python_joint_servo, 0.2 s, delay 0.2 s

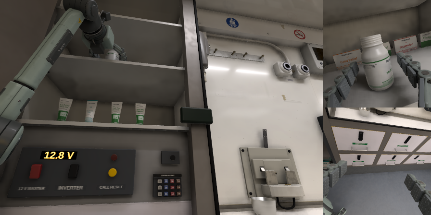R joints 122 60 -49 109 -77 102 29, 438 -228 169, 73 33 -60, 46 -88 8, 116. L joints 158 43 -77 60 -138 85 19, 439 499 540, 82 56 11, 57 -82 -1, 84. Torso joints 126. Camera 129 43 141, 76 53 36, 57 -82 0
right.servo_j([2.121, 1.050, -0.847, 1.905, -1.351, 1.786, 0.511])
right.gripper.move(0.116)
left.servo_j([2.755, 0.745, -1.342, 1.049, -2.410, 1.484, 0.330])
left.gripper.move(0.084)
torso.move(0.126)

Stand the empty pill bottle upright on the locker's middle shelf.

left.servo_j([2.806, 0.742, -1.327, 1.126, -2.401, 1.591, 0.346])
